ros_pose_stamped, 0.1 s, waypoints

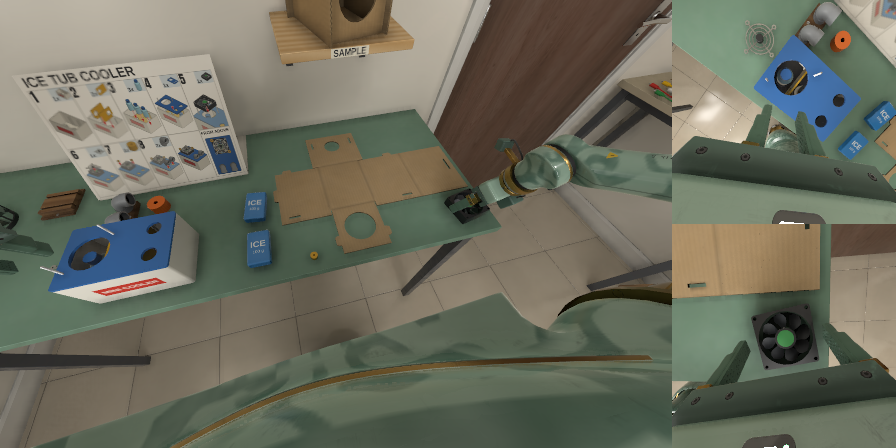R 395 -468 39, 33 4 -94, 14 -99 0, 102. L 399 387 211, 27 12 -95, 41 -91 0, 34. Base. Camera 147 -19 518, 50 -15 -85, -28 -96 0
right_pose: {position: {x: 0.3953, y: -0.4681, z: 0.0394}, orientation: {x: -0.983, y: -0.069, z: -0.171, w: 0.011}}
right_gripper: {position: 0.1017}
left_pose: {position: {x: 0.3992, y: 0.3873, z: 0.2114}, orientation: {x: -0.967, y: -0.205, z: -0.149, w: 0.031}}
left_gripper: {position: 0.0339}
base: {forward: 0.0000, left: 0.0000, turn_left: 0.000}

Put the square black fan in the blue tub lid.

right_pose: {position: {x: 0.3957, y: -0.4680, z: 0.0242}, orientation: {x: -0.982, y: -0.073, z: -0.172, w: 0.011}}
left_pose: {position: {x: 0.3991, y: 0.3874, z: 0.2115}, orientation: {x: -0.967, y: -0.205, z: -0.149, w: 0.031}}
base: {forward: -0.0001, left: -0.0007, turn_left: 0.000}
